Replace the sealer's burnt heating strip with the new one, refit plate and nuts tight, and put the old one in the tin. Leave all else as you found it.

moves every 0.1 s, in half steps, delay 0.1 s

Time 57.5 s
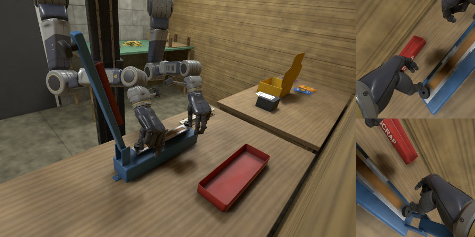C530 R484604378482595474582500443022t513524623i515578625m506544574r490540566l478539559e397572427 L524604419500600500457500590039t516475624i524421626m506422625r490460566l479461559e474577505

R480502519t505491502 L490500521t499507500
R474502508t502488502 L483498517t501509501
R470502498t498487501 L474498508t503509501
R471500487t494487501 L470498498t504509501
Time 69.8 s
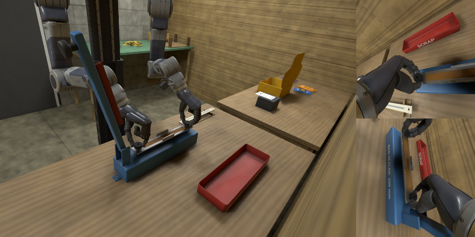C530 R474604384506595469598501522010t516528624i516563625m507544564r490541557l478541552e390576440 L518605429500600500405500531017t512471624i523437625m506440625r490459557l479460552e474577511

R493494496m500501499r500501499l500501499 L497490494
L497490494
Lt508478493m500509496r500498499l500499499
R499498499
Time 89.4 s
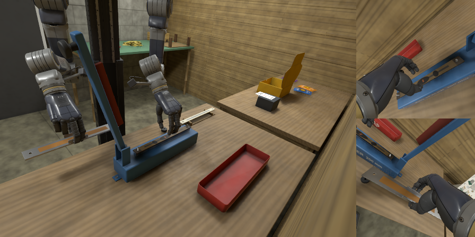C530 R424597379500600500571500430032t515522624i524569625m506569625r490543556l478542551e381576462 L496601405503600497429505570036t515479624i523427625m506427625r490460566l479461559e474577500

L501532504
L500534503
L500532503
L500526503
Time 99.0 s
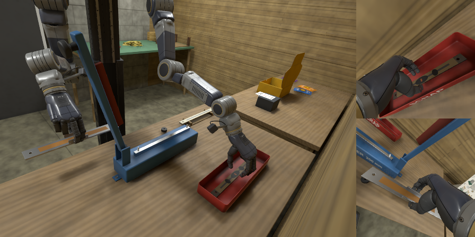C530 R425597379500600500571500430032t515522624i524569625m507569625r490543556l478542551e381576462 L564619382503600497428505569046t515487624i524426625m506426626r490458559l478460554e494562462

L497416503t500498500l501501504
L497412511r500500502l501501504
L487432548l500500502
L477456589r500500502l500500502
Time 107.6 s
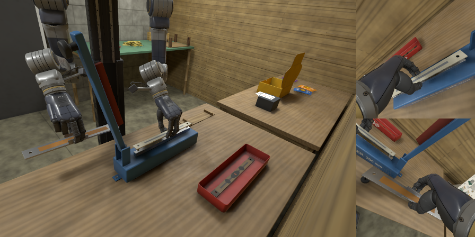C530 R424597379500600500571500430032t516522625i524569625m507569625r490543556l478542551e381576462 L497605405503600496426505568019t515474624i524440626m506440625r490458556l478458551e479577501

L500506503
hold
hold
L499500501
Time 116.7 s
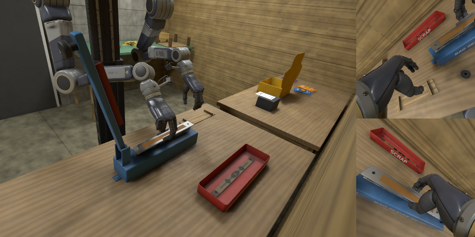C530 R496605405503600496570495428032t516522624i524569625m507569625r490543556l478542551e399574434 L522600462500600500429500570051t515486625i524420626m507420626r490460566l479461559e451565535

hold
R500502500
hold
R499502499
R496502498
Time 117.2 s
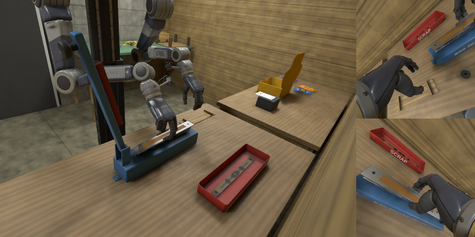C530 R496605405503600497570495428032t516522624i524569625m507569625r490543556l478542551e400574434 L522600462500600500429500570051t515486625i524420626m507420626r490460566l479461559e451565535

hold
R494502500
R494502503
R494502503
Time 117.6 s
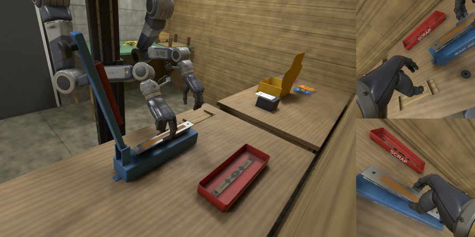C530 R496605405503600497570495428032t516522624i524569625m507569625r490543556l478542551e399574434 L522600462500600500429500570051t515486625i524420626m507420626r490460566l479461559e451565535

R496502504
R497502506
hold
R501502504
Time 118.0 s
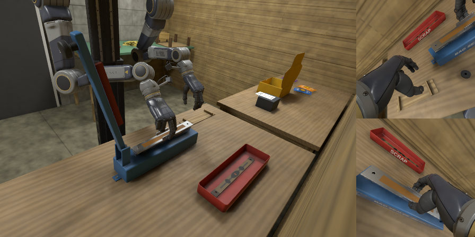C530 R495605405503600497570496428032t516522624i524569625m507569625r490543556l478542551e399574435 L522600462500600500429500570051t515486625i524420626m507420626r490460566l479461559e451565535

hold
R501496501
R503496500
R501498499
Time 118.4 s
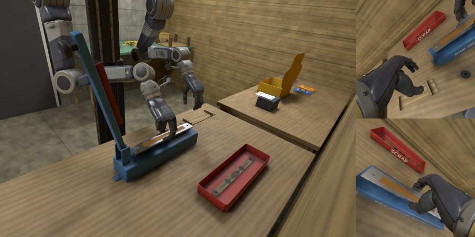C530 R496606405503600496570496428032t515522624i524569625m507569625r490543556l478542551e399574434 L522600462500600500429500570051t515486625i524420626m507420626r490460566l479461559e451565535

R500498497
Rt506537486m498483493
R499498496
L499500501
R496496496
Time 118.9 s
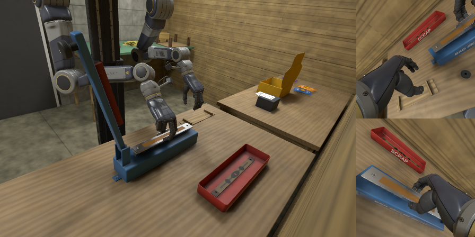C530 R496606405503600497570496429032t515522624i524568625m505569625r490543556l478542551e399574434 L522600462500600500429500570051t515486625i524420626m507420626r490460566l479461559e451565535

R494496497
R497498500
hold
R499498501
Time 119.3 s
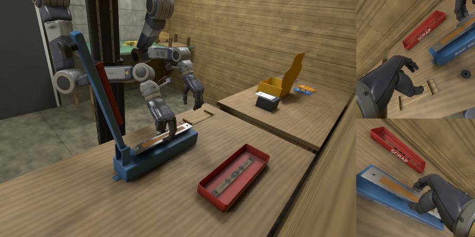C530 R495606405503600496570496429032t515522624i524568625m505569625r490543556l478542551e399574435 L522600462500600500429500570051t515486625i524420626m507420626r490460566l479461559e451565535

hold
hold
R499500501
R499502501
R499502501
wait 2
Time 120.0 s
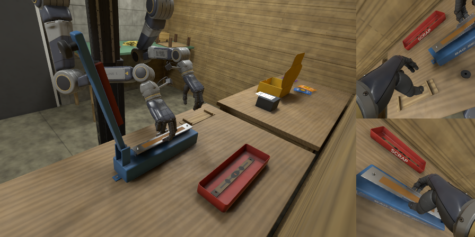C530 R495607405503600496570495429032t515522624i524569625m505569625r490543556l478542551e399574435 L522600462500600500429500570051t515486625i524420626m507420626r490460566l479461559e451565535

R500500500t503520495i499490497m500491497
Rt499500500i500499500m500499500
R499494501t500499500i500502500m500501500
R497486500t500498500i500503500m500503500
R499472501t501498500i500504500m500504500
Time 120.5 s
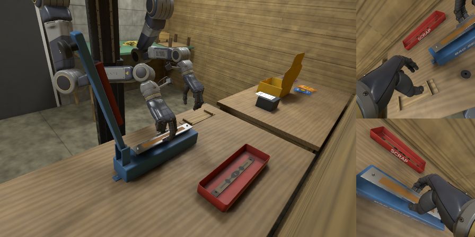C530 R496605405503600496570495428037t515519625i524571625m506571626r490543556l478542551e399574434 L522600462500600500429500570051t515486625i524420626m507420626r490460566l479461559e451565535

R497464503t500494500i500507500m500508500r500499502l500499501
R497466503t500491499i500511500m500511500r500497503l500499503
R497472500t500493500m500508500r500499505l500499503
R497484500t500497500i499505500r500499503l501499506
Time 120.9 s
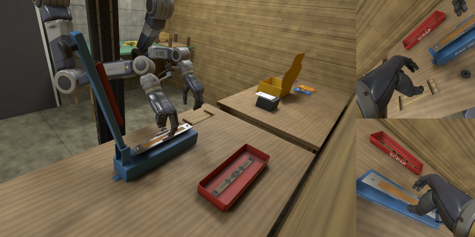C530 R495598405503600496570495428056t515511624i524581626m506582626r490541559l478540554e401573433 L522600462500600500429500570051t515486625i524420626m507420626r490460566l479461559e451565535

Rm501501500r500500502
Rt500501500r500500502l501499504
Rr500500502l500500502
Rr500500502l500500501
Rt500498500i499503500m499495498r500500502
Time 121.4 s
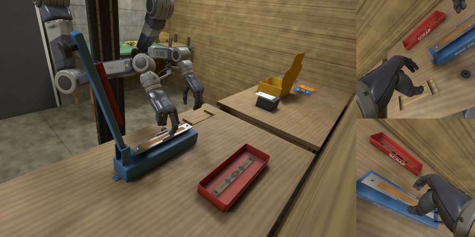C530 R495598405503600496570495428057t515511624i523583626m507582626r490541563l479539559e401573433 L522600462500600500429500570051t515486625i524420626m507420626r490460566l479461559e451565535

Rt500491501i497511501m498481489r500500502
Rt500483500i494518500m499468472
Rt500481499i493518498m500469461r500500502
R499498501t500486498i495511497m503483463r500499501
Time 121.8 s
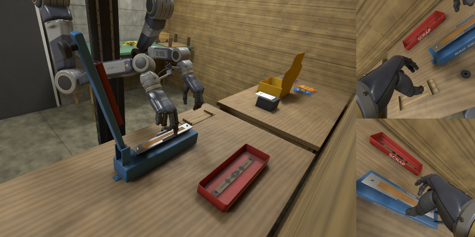C530 R495598405503600496570495428064t515498625i519599626m504554604r490541565l479539559e401573433 L522600462500600500429500570051t515486625i524420626m507420626r490460566l479461559e451565535

hold
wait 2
Rm500500499
R496500501t500508502i500497501 L497498500t500501500m500499500
R477500502496496504500t500517501i500489501 L483500491500504500500
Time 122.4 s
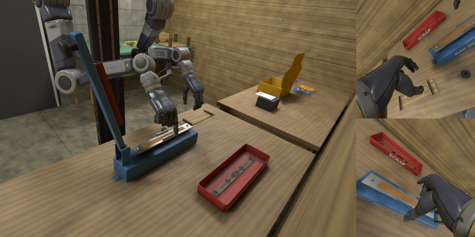C530 R496598405503600496570495428072t515488623i515605624m507544575r490540566l479539559e401573433 L522600462500600500429500570051t515486625i524420626m507420626r490460566l479461559e451565535

R453502503491492508500t500516501i500488501 L464500479500510500500
R426506504488488511500t500511500i500488500 L443502466500518500500
R405508508487484515500t500511500i500489500 L429502457499522499500
R394510507484480518500t500506500i500489500 L418504451499524499500
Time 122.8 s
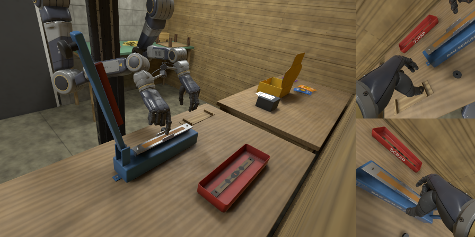C530 R486599405498600491574496433048t515505624i515591625m507544574r490540566l479539559e394576438 L515600458500600500434500576052t515487625i524420626m507420626r490460566l479461559e451564538

R391512507483480519500t500505500i500495500 L414508450500526500500
R401528506484484518500t500499500i499500500 L430530459500522500500
R419548505486486514500t500509499i500492499m500500499 L453552471500516500500
R453560503491492508500t500501500i500498500m499500500 L475560485
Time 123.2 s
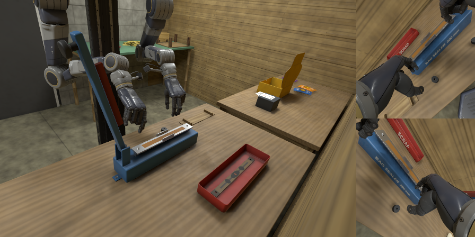C530 R462602406487597478583499444037t515511625i515583626m507544574r490540566l479539559e377577456 L498604447501600500449500586052t515487625i524420626m507420626r490460566l479461559e455564541

R483564502t501509499i501491499m500500499 L493556496499502501500
R497554500t500498500i500503500m500500501 L500544500
R500540500 L500532500
R501520501 L499518501
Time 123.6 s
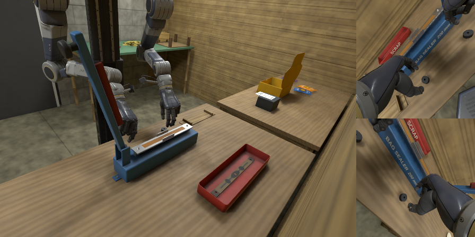C530 R456616406484595474585500447029t515517624i515578625m506544574r490540566l479539559e371574465 L495617445500600500453500588052t515487625i524420626m507420626r490460566l479461559e455564541

hold
R499500501t500499500
hold
hold
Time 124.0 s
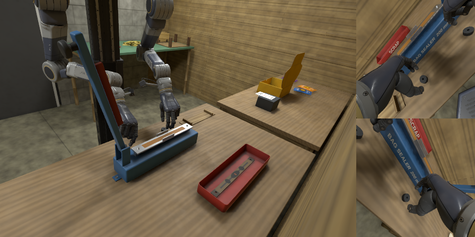C530 R456618406484595474585499447033t515514624i515580625m506544575r490540566l479539559e371574465 L495618445500600500452500588052t515487625i524420626m507420626r490460566l479461559e455563541

hold
R496512501500498500500t500505500i500495500 L497512497t500495500i500506500m500506500
R496526501 L493526493
R496530501t500505500i500495500 L493530496t500495500i500506500m500506500
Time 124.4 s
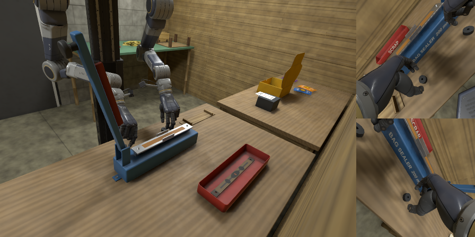C530 R456620406484595474585500448030t515516624i515578625m506544575r490540566l479539559e371574465 L494620445500600500452500588046t515485625i524423626m507423626r490460566l479461559e455564541

R497528500t500504500i500496500 L497528500t500495500i500507500m500506500
R499520501t500503500i500496500 L500520503t500496500i500507500m500506500
R499512501t500503500i500496500 L501510501t500495500i500508500m500506500
Rt500503500i500496500 L499506501t500495500i500508500m500506500
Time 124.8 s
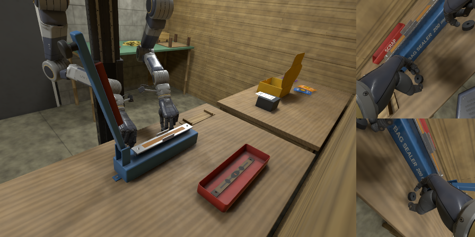C530 R456626406484595474585500448023t515521624i515573625m506544575r490540566l479539559e370574466 L494626444500600500452500588033t515479625i524432626m507430626r490460566l479461559e455564540

Rt500504500i500496500 Lt500495500i500508500m500506500
Rt500504500i500496500 Lt500494500i500508500m500506500
Rt500504500i500496500 Lt500499500i500503499m500506500
Rt500504500i500496500 Lm500506500
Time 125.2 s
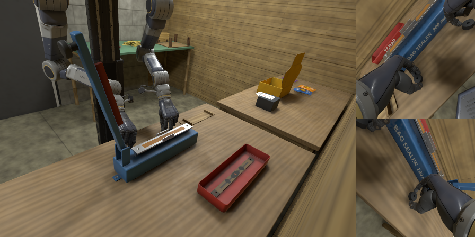C530 R455626406484595474585500448015t515525624i515567625m506544575r490540566l479539559e370574466 L494626444500600500452500588022t514476625i525439627m507439626r490460566l479461559e455564540

Rt500504500i500496500 Lm500506499
Rt500504500i500496500 Lt501491498i499506499m500502499
Rt500503499i500497499m500500499 Lt501483496i498509498m499503497r500500498l500500498
Rt500509497i501490497m500500497r500501498l500500498 Lt501482496m499504498r500500497
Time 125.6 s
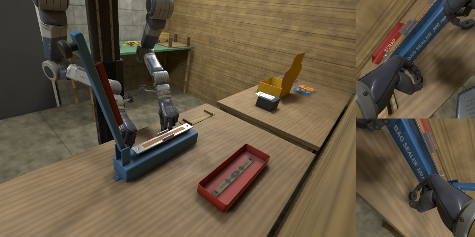C530 R455626406484595474585500448012t515527625i515566626m506544575r490540566l479539559e370574466 L494626444500600500452500588020t514476625i525440626m507441626r490460566l479461559e455564540

R500500500t501516495i502485495r500500497 Li498509497m499505497r500500497l501500497
Ri502485495m500500497l501500497 Lt503484497i498510497r500500497
Rt501516496i502484495m500500497r500500497 Lt503484496m500506497r500500497l501499498
R499496501500498500500m500500497r500500497l501501498 L500494500500498500500r500500497l500500498
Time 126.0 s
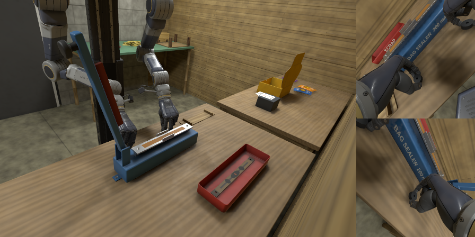C530 R456626406484595474585500448011t515529624i515564625m506544571r491540562l479539556e370574466 L494626444500600500452500588019t513474625i524440626m506441625r490460562l479460556e455564540

R499474501499488501500m500500497l500500498 L500474500500488500500t503483496r500500497l500500498
R499450501499476501500m500500497r499500497l500500498 L499450501500476500500i498511496m500506498l500500498
R499426499501464501500 L500426500500464500500r500499497l500499498
R502410493501452501500m500500497r500501497l500501498 L506410494500452500500t504482495m500507497l500499498
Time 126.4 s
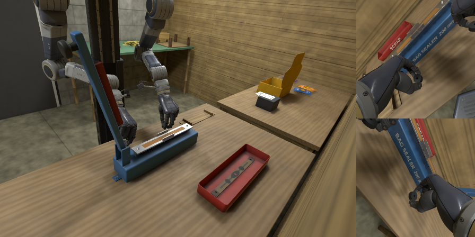C530 R456619406487595472591500459011t515529624i515564625m507544567r490540559l479540554e370574467 L494618444500600500441500581019t513474625i525440626m506440625r490460559l479460553e452564539

R519420474500444500500 L530420480500444500500t504481495i497512496m499508497
R537440451500442500500m500500497l500501498 L555440462500442500500t504480495r499499499l500499499
R553460433500442500500r499501499 L573460449501442501500l500499499
R558474425500444500500 L582476447501446501500t503480494r500498499
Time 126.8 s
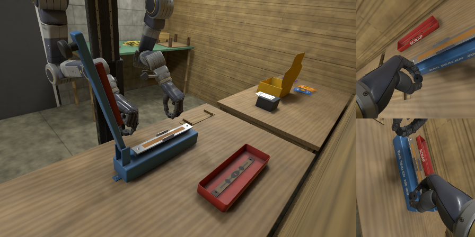C530 R461603398500595469600500500011t515529624i515564625m507544564r490541557l478541552e377576459 L502602438500600499413500549019t514474625i524440626m506441625r490459557l478459552e454570527

R551482432501452499500 L575486454500454500500
R541488447501460499500m500501499r500502499l500501499 L559490463500462500500
R523502469500474500500 L534502478500476500500
R507514487499488499500 L514512492500488500500
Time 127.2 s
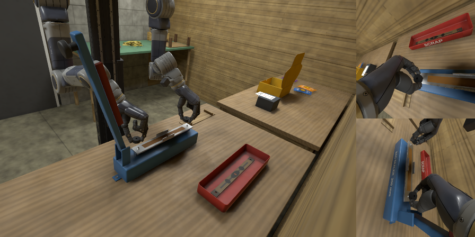C530 R473600384510595471594500534011t515529624i515564625m507545563r490543556l478542551e392576439 L518600428500600500402500518018t514474625i524440627m506441625r490457556l478458551e476577507

R500512497 L503510500
hold
hold
hold
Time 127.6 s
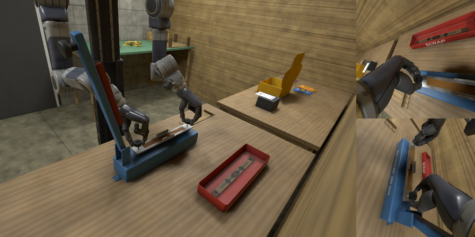C530 R473602383512595471593500537011t515529624i515564625m507545563r490543556l478542550e393576437 L519602428500600500401500515018t514474625i524440627m506441625r490457556l478458551e479577505

hold
hold
R500502503 L497502503
R501504504 L496506504
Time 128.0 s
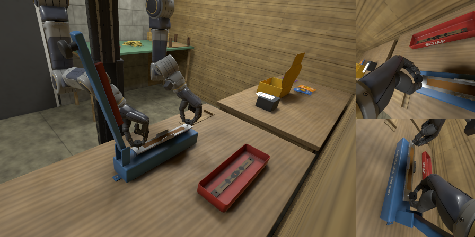C530 R474602383511595471593500537011t515529624i515564625m507545563r490543556l478542550e393576437 L519602428500600500401500515018t514474625i524440627m506441625r490457556l478458551e479577505

R501506504 L496508504
R500508503 L497508503
R499508501 L499506501
R499504501 L499506501
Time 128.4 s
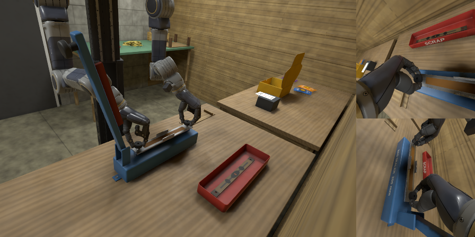C530 R474604384511595471593500537011t515529624i515564625m507545563r490543556l478542550e393576438 L518604428500600500401500515018t514474625i524440627m506441625r490457556l478458551e478577506

R499502501
R499500501
hold
hold
R501500501501542501500t502519494i503481494 L499500499500540500500t503478493i497515494m500509495
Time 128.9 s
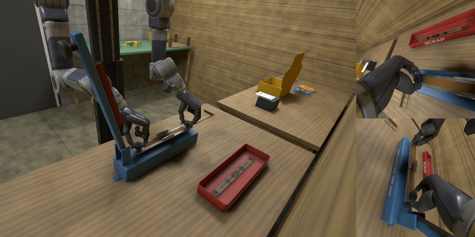C530 R474604384511595471593500536011t515529624i515564625m507545563r490543556l478542550e393576438 L518604428500600500401500515018t514474624i524440627m506441626r490457556l478458551e477577506

R504500502501582501500t503520493 L499502499500582500500t503477493
R504500502499592501500e496504542 L497500500500594500500m500509496
R504500499497590500500i503481493e512502536 L497500500500590500500
R503500497499590499500e525498523 L499502499499590499500
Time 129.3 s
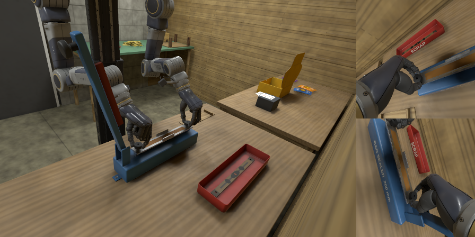C530 R474604383491595471596501473011t515528624i515563625m507545563r490543556l478542550e393577445 L518604428500600501430499572018t513474624i524440626m506441625r490457556l478458551e466576512

R503500497499592499500e545494518 L499500501499590499500
R504500496499592501500 L499500501500592500500
R503500494499596501500e578484503 L500502500500598500500
R502500493499606501500 L500500500500606500500
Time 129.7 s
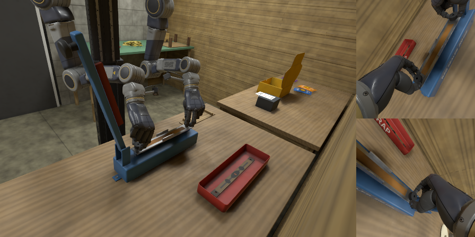C530 R474604383474595484555501417012t515527624i515562624m507545563r490543556l478542550e405574448 L518604427500600501494499600018t514474624i524440626m506441625r490457556l478458551e471577508

R500500494499614501500i503484495 L500500500500612500500
R499500493499616501500 L500500500500616500500
R499498493499590501500 L500498500499590501500
R499492496500542500500 L500494500499542501500
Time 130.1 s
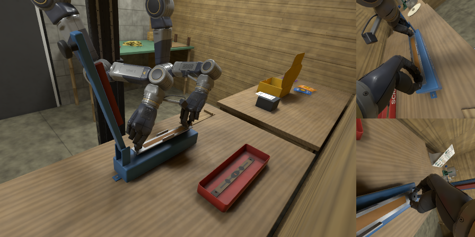C530 R474604383469595505485500401012t513527624i516562625m507545563r490543556l478542550e423567446 L517604427500600500563500578018t515474625i524440626m506442625r490457556l478458551e486576500

Rt506522493 L500492500
R499492499
Rt506523493
R501494499500500500500 Lt500476493m500508496
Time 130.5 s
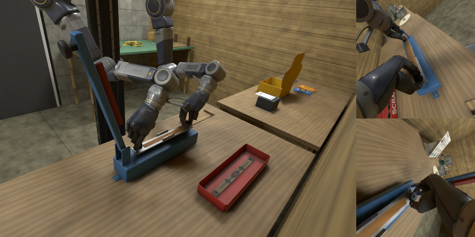C530 R474604383470595508475500403012t514527624i516562625m507545563r490543556l478542550e428564444 L517604427500600500570500571018t515474625i524440626m506442625r490457556l478458551e491575498

hold
hold
R501496499t502512497i501491497 L501496501t500488497i499508498m500504498
R503500500499492499500t499500500i500499500 L503498503501492499500t501500500i500500501m500501500
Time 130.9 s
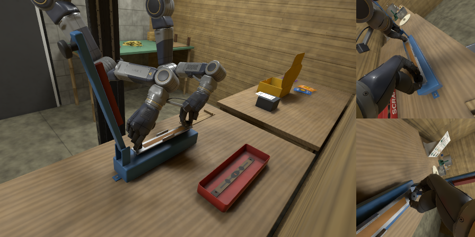C530 R474604383469595508474500403012t515527624i516563625m507545563r490543556l478542550e428564444 L517604427500600500570501571019t514474625i524439626m506441625r490457556l478458551e491575498

R501500501501454499500t500498500i500501500 L503498503501454499500t501502500i500499500m500499500
R501500504501414499500t501497500i501503500 L500500503501414499500t501503500i499498499m499498499
R496498507500396500500t501497500i500504500 L498500504499398499500t500504500i499497499m499497499
R493498507500394500500t500494500i500508500m500499503r500499502l500499501 L497498503499396499500t500507500i500490499m500490500r500501502l500501501
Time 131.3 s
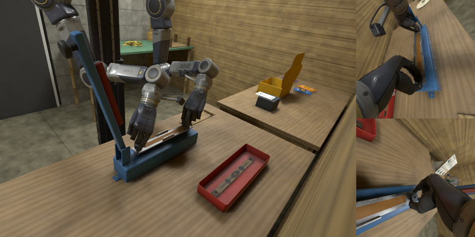C530 R474604383470595492528500404017t515523624i516566625m507545563r490543556l478542550e413572447 L518604428500600500523500597025t515477625i524436626m506437625r490457556l478458551e477577504

R497500503501398499500t500491500i499511500m500499506r500497504l501498505 L499498499500400500500t500512499i500482498m500482499r500503503l501503503
R503500500501406499500i499509500r500499505l500498504 L500498492500408500500t500507500i500486499m500486500r500502506l500501504
R506498497499436499500t500496500m500500506r500499503l501498505 L503498489499438499500t500502500i500494500m500493500r500501504l500501503
R507498496499474499500t500499500m500500506r500500502l501499504 L504498490499474499500i500501500r500500503
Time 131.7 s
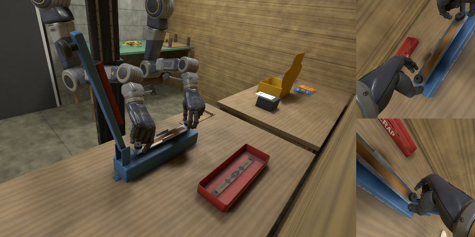C530 R475604383481595475581500441031t515515624i515577625m507544569r490541561l478540555e399576448 L518604426500600500460501591050t515486624i524420625m506421625r490460561l478460555e467576511

R506500497i500501500r500500502l501499504 L502500496i500502500r500500502l500500503
Rr500500502l500500502 Lr500500502
Rr500500502l500500502 L499500501r500500502l500499503
Rr500500502 Lr500500502l501500502
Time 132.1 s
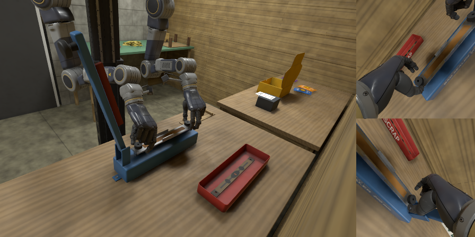C530 R476604382482595474582500443031t515515624i515578625m507544574r490541563l478539559e399576448 L519604426500600500457501590049t515485625i524422625m506421625r490460564l478460558e467576511

Rr500500502 Lr500500502l501501502
hold
Rr500499501
R510500502 L509500495
R527500502 L522500488
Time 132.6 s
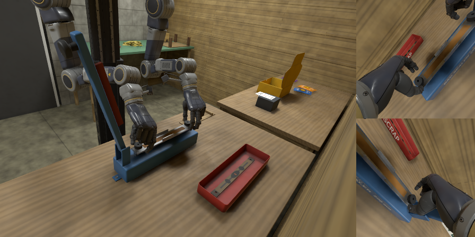C530 R477604382482595475582500443032t514514624i515578625m507544574r490540566l478539560e400576447 L519604425500600500457500590050t515487625i524422625m506421625r490460566l479461560e468576510

R532498502t501501500 L527498485
R530498499t503506500 L526498484t499493499
R524498491t503510500 L517500481t500490499
R517498481t501512500 L506500478t502488499
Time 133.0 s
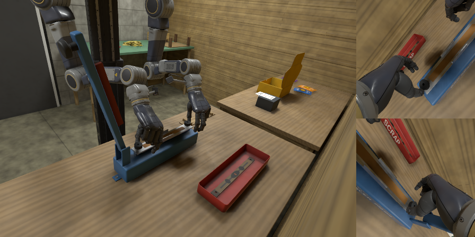C530 R483604383482595475582501443039t517507625i515578625m507544574r490540566l478539560e405574446 L525604422500600500457500590054t512490624i524422625m506421625r490460566l479461560e474577507

R505500473t499514499 L492498474500500500500t504489500
R494500470t495515499 L482498475t505490500
R482502470t491515499 L472498482t507493500
R474502475t489508499 L466500491
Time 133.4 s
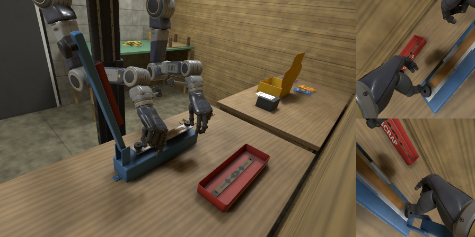C530 R484604379482595475582501443026t522520624i515578625m507544574r490540566l478539560e407574445 L524604418500600500457500590042t511478623i524422625m506421625r490460566l479461560e476577506

R469500488t491501500 L467500503t507503501
R470498501t494495500 L473498512t505506501
R477498511t499493501 L483498519t502507501
R485500517t502491501 L494500522t500508501
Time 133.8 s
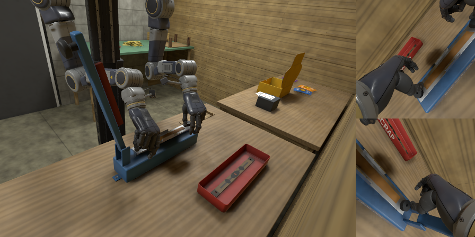C530 R478604376482595475582500443024t511523623i515578625m507544574r490540566l478539560e403575445 L518604419500600500457500591043t520479624i524422625m506421625r490460566l479461560e472577508

R495498521t503492501 L505500523t498507501
R502500526t505491501 L514500520t496507501
R511500526 L522500518t494507500
R519498523t508496500 L529500513t491505500
